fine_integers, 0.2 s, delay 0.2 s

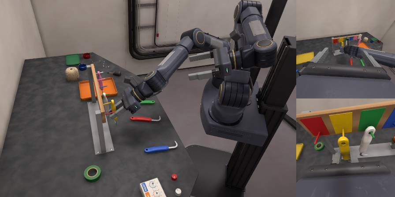R 537 403 135, 68 46 -57, 54 -84 -2, 23. L 246 348 383, 94 10 -33, 12 -99 3, 110. Camera 222 1034 764, 20 -76 -62, -96 -27 3
53717,40286,13467,-24613,-7125,-12678,2315,24642,34823,38336,-25226,-1786,-17882,11000

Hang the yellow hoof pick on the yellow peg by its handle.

54527,40873,13463,-24591,-7130,-12697,80,24628,34816,38341,-25207,-1775,-17895,11000
